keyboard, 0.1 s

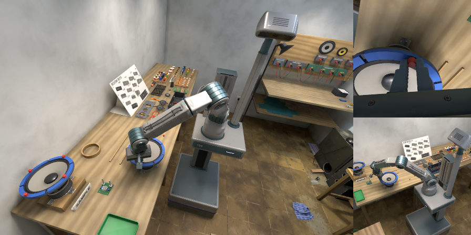R -120 710 519, -6 98 20, -96 0 -29, 12. Base. Camera 848, 6 62 79, 99 -10 0

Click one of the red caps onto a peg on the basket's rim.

> f3 x11
